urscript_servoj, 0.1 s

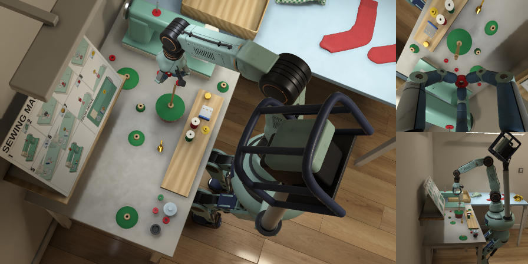R joints 15 1 109 3 59 -28, 383 -99 259, 2 0 -100, 98 21 1, 19, tips 0 -18 131, 15 8 131, -15 8 132. Torso joints 227. Base. Camera 233 579 1637, -1 -36 -93, -93 -35 14
servoj([0.2577, 0.0243, 1.9051, 0.0500, 1.0317, -0.4861])
rq_move(221)
set_thumb([0.000, -0.018, 0.131])
set_index([0.015, 0.008, 0.131])
set_middle([-0.015, 0.008, 0.132])
set_torso([0.227])
set_base([0.000, 0.000, 0.0000])

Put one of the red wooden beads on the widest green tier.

servoj([0.2451, -0.0389, 1.9468, 0.0465, 1.0625, -0.4720])
rq_move(247)
set_thumb([0.000, -0.012, 0.128])
set_index([0.005, 0.003, 0.125])
set_middle([-0.005, 0.003, 0.125])
set_base([0.000, 0.000, -0.0001])
